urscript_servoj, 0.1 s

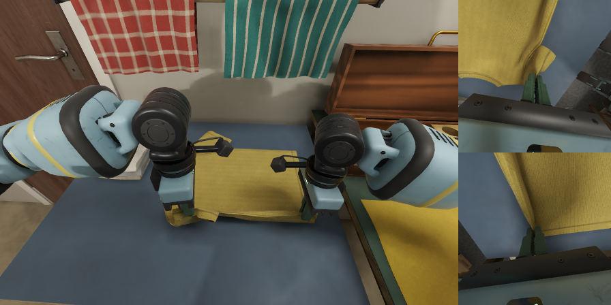R joints 104 40 -77 113 84 -99 -18, 442 -163 818, -12 0 -99, 99 0 -12, 4. L joints 111 32 -77 117 92 -99 5, 412 98 873, -11 -4 -99, -98 -17 11, 4. Torso joints 340. Base. Head 3 46. Camera 217 4 1241, 70 4 -72, 5 -100 0
servoj([1.8137, 0.6942, -1.3373, 1.9760, 1.4739, -1.7306, -0.3160]) # right
rq_move(245) # right
servoj([1.9412, 0.5543, -1.3377, 2.0348, 1.6043, -1.7359, 0.0806]) # left
rq_move(245) # left
set_torso([0.340])
set_base([0.000, 0.000, 0.0000])
set_head([0.0514, 0.7973])

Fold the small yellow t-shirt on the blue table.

servoj([1.8247, 0.6774, -1.3317, 1.9311, 1.4942, -1.7448, -0.3409]) # right
rq_move(240) # right
servoj([1.9566, 0.5292, -1.3240, 1.9279, 1.6253, -1.7586, -0.0741]) # left
rq_move(253) # left
